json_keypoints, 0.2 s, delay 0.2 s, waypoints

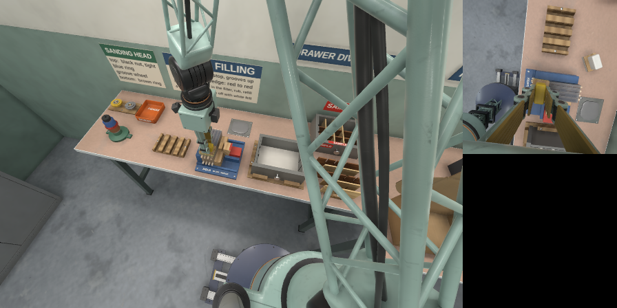R 441 422 134, 1 0 -100, 100 -1 1, 24. Camera 46 226 761, 51 12 -85, 23 -97 0
{"arm": {"points": [440.4, 422.6, 253.9, 418.9, 422.6, 133.7, 463.3, 422.3, 134.0]}}

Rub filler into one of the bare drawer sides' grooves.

{"arm": {"points": [476.1, 423.1, 243.8, 459.9, 422.7, 123.8, 491.8, 422.7, 123.7]}}
